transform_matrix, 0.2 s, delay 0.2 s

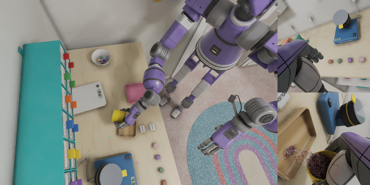R 652 -117 881, 41 -67 -62, 82 57 -8, 59, tips 16 10 124, 21 82 125, 4 85 125, -13 82 122. L 470 250 1083, 0 0 -100, -100 0 0, 96, tips 15 12 123, 21 -106 124, 4 -106 125, -13 -107 122. Camera 784 68 1747, -33 -24 -91, -71 70 8
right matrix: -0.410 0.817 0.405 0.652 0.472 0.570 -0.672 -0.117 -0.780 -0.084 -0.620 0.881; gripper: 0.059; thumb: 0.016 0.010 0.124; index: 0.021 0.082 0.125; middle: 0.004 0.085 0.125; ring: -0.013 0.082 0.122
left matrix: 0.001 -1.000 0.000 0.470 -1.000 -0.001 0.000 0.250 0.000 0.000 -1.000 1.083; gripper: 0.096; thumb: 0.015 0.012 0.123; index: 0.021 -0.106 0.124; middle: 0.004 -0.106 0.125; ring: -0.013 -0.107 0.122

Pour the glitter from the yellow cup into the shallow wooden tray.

right matrix: -0.338 0.825 0.454 0.655 0.371 0.560 -0.741 -0.108 -0.865 -0.082 -0.496 0.880; gripper: 0.044; thumb: 0.016 0.030 0.121; index: 0.021 0.071 0.124; middle: 0.004 0.077 0.124; ring: -0.013 0.078 0.121
left matrix: 0.001 -1.000 0.000 0.470 -1.000 -0.001 -0.001 0.250 0.001 0.000 -1.000 1.083
